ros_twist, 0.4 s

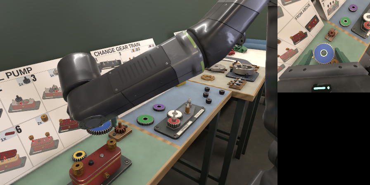R 490 307 130, 44 -34 -83, -62 -78 -1, 75. Camera 57 524 442, 69 -59 -42, -65 -76 -1

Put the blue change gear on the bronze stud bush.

twist: {linear: {x: -0.021, y: -0.276, z: 0.001}, angular: {x: -0.02, y: 0.00, z: -0.30}}
gripper: {position: 0.065}
